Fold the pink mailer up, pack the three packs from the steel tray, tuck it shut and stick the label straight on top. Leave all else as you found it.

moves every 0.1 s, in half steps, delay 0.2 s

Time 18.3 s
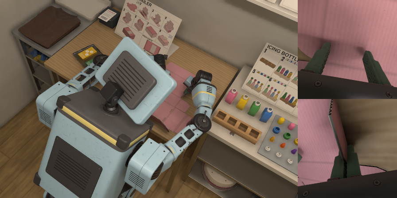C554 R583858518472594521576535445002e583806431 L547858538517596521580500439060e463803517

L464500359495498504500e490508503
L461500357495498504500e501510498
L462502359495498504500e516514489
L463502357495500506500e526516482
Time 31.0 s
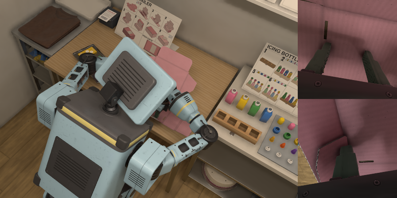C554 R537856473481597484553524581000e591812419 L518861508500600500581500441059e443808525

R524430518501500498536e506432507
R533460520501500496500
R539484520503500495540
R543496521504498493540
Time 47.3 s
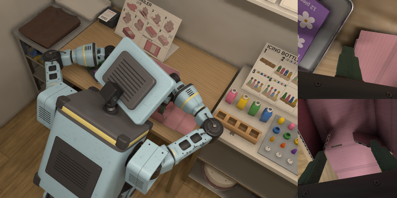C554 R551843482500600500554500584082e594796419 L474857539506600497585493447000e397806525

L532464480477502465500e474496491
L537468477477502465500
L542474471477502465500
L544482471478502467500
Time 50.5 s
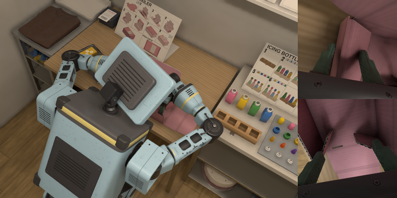C554 R550843482500600500554500584088e594796419 L513848514533592524583484447044e421807528

L492526509e544496494
L490514509501498502474
L486512510490498488500
L487512512489498484490
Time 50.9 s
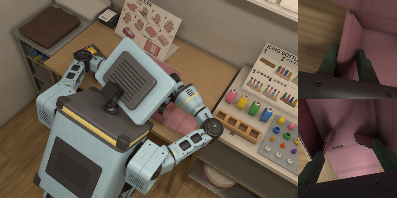C554 R551842482500600500555500584088e594796419 L512854514511592538584511447032e437805527

L492512509493500491492
L497506505498500499482
hold
hold
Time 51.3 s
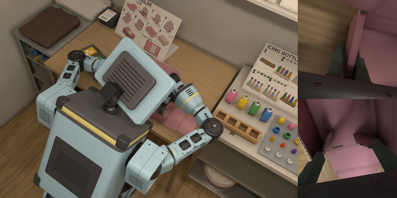C554 R550842482500600500555500584088e594796419 L511855515521593531584499446010e428807528

hold
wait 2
L499514504500500500508
L501526504
L501538504
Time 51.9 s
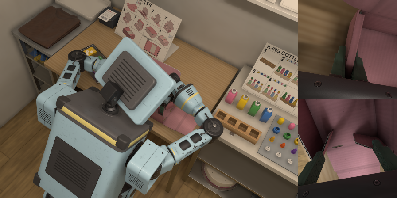C554 R550843482500600500555500584088e594796419 L510855515520593532585500447009e429807528

L501538502
L499534502
L499526502
L499526502
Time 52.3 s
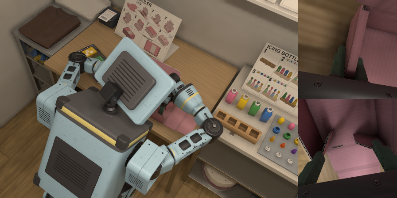C554 R550843482500600500555500584088e594796419 L511859515520593532585500447010e429809527

L501524504502500499514
L499524504506500505505
L498524507509500508500
L500522506508500506500
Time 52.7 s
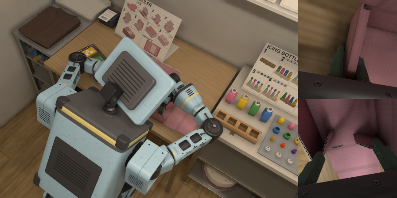C554 R550843482500600500555500584088e594796419 L510859515519593531585501447021e429810527

L501522504
hold
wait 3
R520494490500514500487 L501514504
R538474481500528500464 L499506504
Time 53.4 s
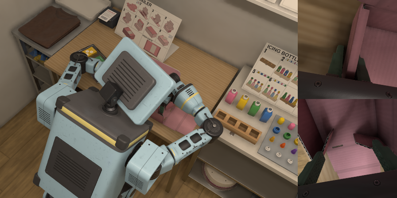C554 R550843482500600500555500584088e594796419 L510859515515593533584505446015e431809527

R553474474502540499500 L493504510e490494503
R556488469502550499460 L482506518e478492504
R560498468502554499500 L474506520
R560504470500554500470 L474510518
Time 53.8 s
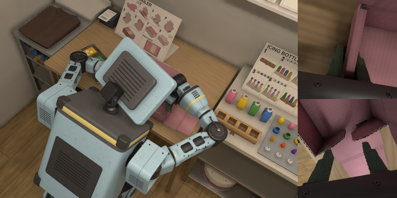C554 R559839478500600500572500569047e597795413 L509859516515593533584506447015e430808527

R560512470498556501500e519498451 L484516511
R561520472500562500494 L493524506
R561532474500570500500 L495526504
R562542476500576500500
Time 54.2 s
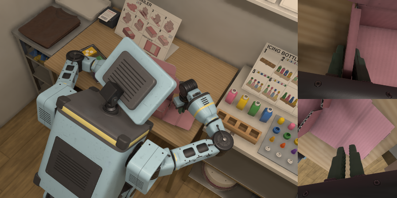C554 R572840471500600500594500533007e602795402 L505859519515593534585506447015e425808528

R562550476500578500500
R560552477500576500493
R551552481500568500500e504516470
R538550487500554500500e502510479
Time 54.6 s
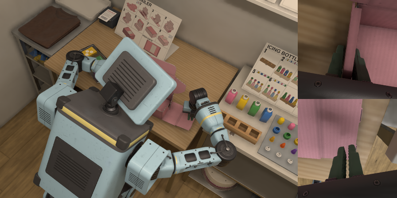C554 R585849465500600500597500477000e605799392 L505859518515593534585506447015e425808528

R521550494500530500500
R506546500
R501528502
hold
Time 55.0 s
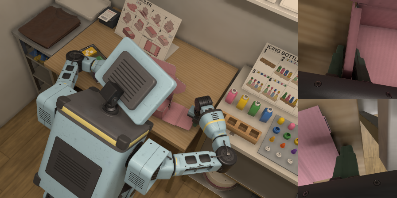C554 R592860463500600500585500447000e606802387 L505859518515593534585506447015e425808528

hold
R490504507498490501500
R482500509500480500500
R482492509500484500500
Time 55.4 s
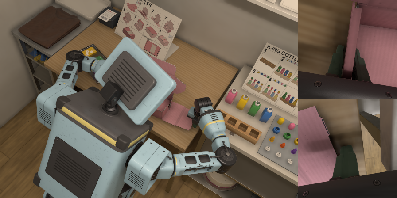C554 R592861463500600500585500447000e605803386 L505859518515593533585506447015e425808528

R491484507501494502500 L497522505
R490474507508498514500
R486470508514498527500
R482464511518498534500
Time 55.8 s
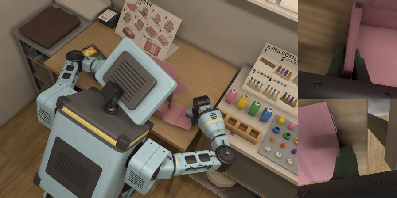C554 R590859464499600501589501454000e605803388 L505859518514593533585506447015e425808528

R477462515519498536500
R471464517519500536500
R466468520519500536500
R459472524519498536500
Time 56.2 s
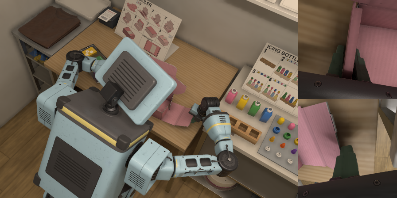C554 R587852465475596513585528457000e606803382 L505859518514593534585506447015e426808528

R456480527518498534500
R464494527515498531500e498516499
R476506526513500525500e498516499
R483516521517506514500
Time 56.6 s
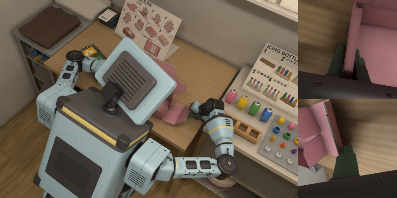C554 R578846470452584525575554462000e606806379 L505859518514593534585506447015e426808528

R487520518520510503500
R495514510512508499500
hold
hold
